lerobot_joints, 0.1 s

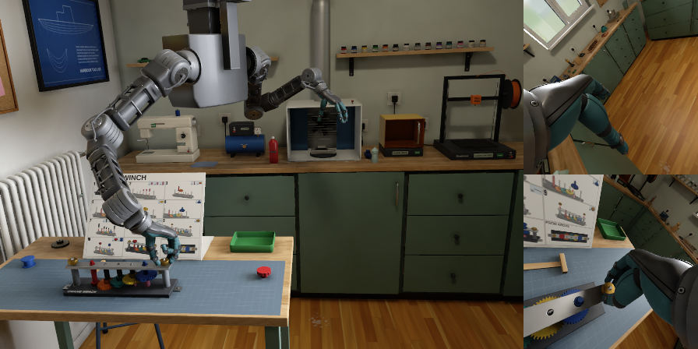R joints -27 51 18 75 96 -78 -109, 271 -566 99, -1 -1 -100, 29 96 -1, 20, tips 15 29 124, 24 64 125, 6 64 125, -10 40 65. L joints -39 28 50 144 56 -81 -1, 303 439 354, 0 0 -100, -100 0 0, 96, tips 15 12 123, 21 -106 124, 4 -106 125, -13 -107 122. Torso joints 570. Base. Camera 1163 -1284 660, -57 77 -28, 81 58 -5
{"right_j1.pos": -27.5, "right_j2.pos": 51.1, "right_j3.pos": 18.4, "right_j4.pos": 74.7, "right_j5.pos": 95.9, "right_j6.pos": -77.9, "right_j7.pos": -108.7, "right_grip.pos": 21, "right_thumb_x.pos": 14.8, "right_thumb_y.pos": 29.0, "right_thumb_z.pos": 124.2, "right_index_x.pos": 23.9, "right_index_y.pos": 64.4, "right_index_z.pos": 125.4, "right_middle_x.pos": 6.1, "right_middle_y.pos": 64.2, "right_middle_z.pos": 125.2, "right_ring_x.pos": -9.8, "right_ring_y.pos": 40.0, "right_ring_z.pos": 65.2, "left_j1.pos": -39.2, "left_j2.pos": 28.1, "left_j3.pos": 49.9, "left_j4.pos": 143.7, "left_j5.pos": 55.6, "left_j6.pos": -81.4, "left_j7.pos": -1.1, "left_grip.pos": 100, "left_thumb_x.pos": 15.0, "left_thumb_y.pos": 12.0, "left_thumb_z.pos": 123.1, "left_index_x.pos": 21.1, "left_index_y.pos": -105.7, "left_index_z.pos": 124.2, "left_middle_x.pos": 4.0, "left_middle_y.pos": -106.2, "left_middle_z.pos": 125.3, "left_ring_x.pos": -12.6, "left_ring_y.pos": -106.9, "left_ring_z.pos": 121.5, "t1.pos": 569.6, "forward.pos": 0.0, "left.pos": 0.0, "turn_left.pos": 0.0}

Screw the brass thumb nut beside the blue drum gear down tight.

{"right_j1.pos": -32.2, "right_j2.pos": 47.5, "right_j3.pos": 23.9, "right_j4.pos": 78.8, "right_j5.pos": 95.5, "right_j6.pos": -71.5, "right_j7.pos": -99.1, "right_grip.pos": 4, "right_thumb_x.pos": 19.0, "right_thumb_y.pos": 65.5, "right_thumb_z.pos": 107.6, "right_index_x.pos": 20.8, "right_index_y.pos": 47.8, "right_index_z.pos": 118.8, "right_middle_x.pos": 5.3, "right_middle_y.pos": 47.6, "right_middle_z.pos": 117.0, "right_ring_x.pos": -9.8, "right_ring_y.pos": 39.7, "right_ring_z.pos": 62.7, "left_j1.pos": -39.1, "left_j2.pos": 28.2, "left_j3.pos": 49.9, "left_j4.pos": 143.7, "left_j5.pos": 55.6, "left_j6.pos": -81.4, "left_j7.pos": -1.0, "left_grip.pos": 100, "left_thumb_x.pos": 15.0, "left_thumb_y.pos": 12.0, "left_thumb_z.pos": 123.1, "left_index_x.pos": 21.1, "left_index_y.pos": -105.7, "left_index_z.pos": 124.2, "left_middle_x.pos": 4.0, "left_middle_y.pos": -106.2, "left_middle_z.pos": 125.3, "left_ring_x.pos": -12.6, "left_ring_y.pos": -106.9, "left_ring_z.pos": 121.5, "t1.pos": 569.6, "forward.pos": -0.1, "left.pos": -0.1, "turn_left.pos": 0.0}
